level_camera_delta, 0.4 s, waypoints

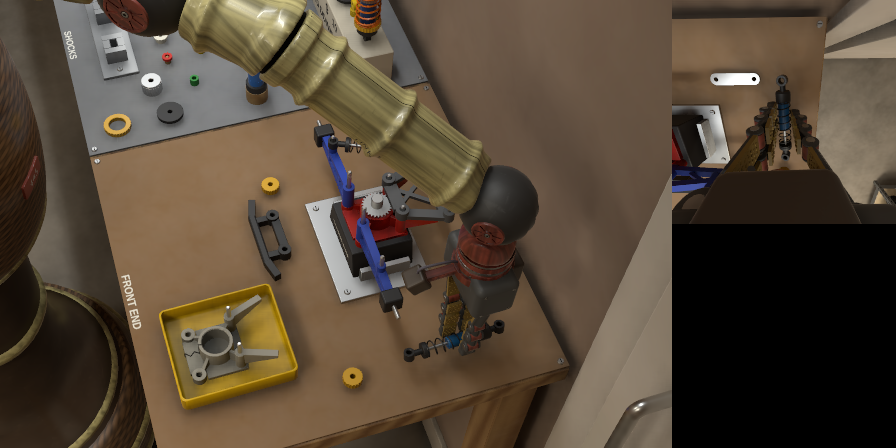R 186 1138 641, -1 100 2, 34 2 -94, 19. Camera 1191, 2 82 58, 100 -2 0

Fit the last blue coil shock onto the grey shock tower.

R478419548511473506491
